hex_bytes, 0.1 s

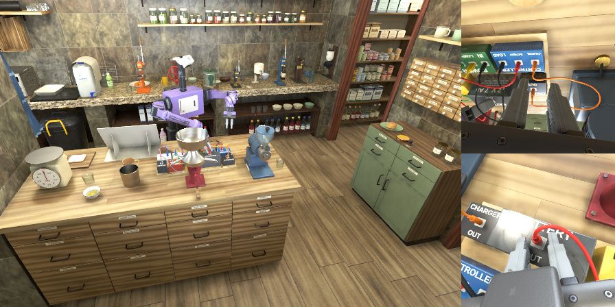R -146 998 1627, 45 75 -48, -74 0 -68, 27. L 2 919 1868, -3 89 -45, 100 0 -6, 27. Base. Camera 1128, 1 53 85, 100 -1 0

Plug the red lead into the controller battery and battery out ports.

7FC7FA803800800800B54800800800800800800B7C800800800
